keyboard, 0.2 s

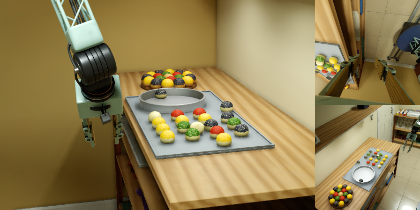R -171 523 1477, -3 78 62, -99 6 -13, 56. Base. Camera 630, -1 28 96, 100 2 0

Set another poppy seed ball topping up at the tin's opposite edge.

> d33 r1 w32 k2 q7 l1
